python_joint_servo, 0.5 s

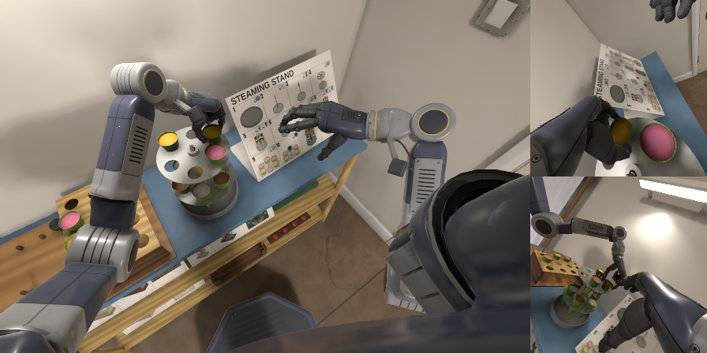R joints 84 23 -48 112 89 -91 -52, 410 -231 312, 35 45 -82, 50 65 57, 96, tips 15 -12 123, 21 106 124, 4 106 125, -13 107 122, -28 104 102. L joints -6 51 -24 71 36 -84 -23, 568 -49 256, 0 0 -100, -54 84 0, 29, tips 15 -16 124, 15 -76 126, 6 -44 68, -10 -41 61, -21 -40 55. Torso joints 647. Base. Camera 99 -25 734, 51 -19 -84, -34 -94 0
right.servo_j([1.461, 0.403, -0.844, 1.962, 1.558, -1.580, -0.905])
right.gripper.move(0.096)
right.move_thumb(0.015, -0.012, 0.123)
right.move_index(0.021, 0.106, 0.124)
right.move_middle(0.004, 0.106, 0.125)
right.move_ring(-0.013, 0.107, 0.122)
right.move_little(-0.028, 0.104, 0.102)
left.servo_j([-0.104, 0.899, -0.413, 1.237, 0.630, -1.474, -0.398])
left.gripper.move(0.029)
left.move_thumb(0.015, -0.016, 0.124)
left.move_index(0.015, -0.076, 0.126)
left.move_middle(0.006, -0.044, 0.068)
left.move_ring(-0.010, -0.041, 0.061)
left.move_little(-0.021, -0.040, 0.055)
torso.move(0.647)
base.move(0.000, 0.000, 0.000)

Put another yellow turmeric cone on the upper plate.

left.servo_j([-0.104, 0.899, -0.412, 1.233, 0.630, -1.469, -0.400])
left.move_thumb(0.015, -0.015, 0.124)
left.move_middle(0.006, -0.044, 0.069)
